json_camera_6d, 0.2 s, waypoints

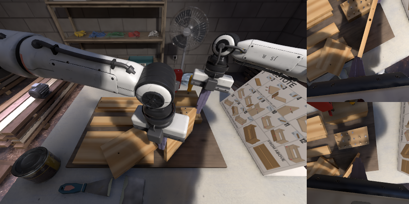R 192 34 504, -10 80 60, 94 28 -22, 0. L 29 143 390, 9 66 75, 94 20 -29, 0. Base. Head 0 43. Camera 529, 0 -73 -68
{"right": {"position": [0.192, 0.034, 0.504], "rotation": [0.340, -0.540, 0.770, 0.936, 0.277, -0.219], "gripper": 0.000}, "left": {"position": [0.029, 0.143, 0.390], "rotation": [0.335, -0.726, 0.601, 0.938, 0.196, -0.286], "gripper": 0.000}, "base": [0.000, 0.000, 0.000], "head": [-0.001, 0.749]}

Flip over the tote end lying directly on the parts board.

{"right": {"position": [0.188, 0.046, 0.507], "rotation": [0.288, -0.540, 0.791, 0.952, 0.253, -0.174], "gripper": 0.000}, "left": {"position": [0.039, 0.153, 0.393], "rotation": [0.292, -0.750, 0.594, 0.951, 0.161, -0.264], "gripper": 0.000}, "base": [0.000, 0.000, 0.000], "head": [0.002, 0.749]}
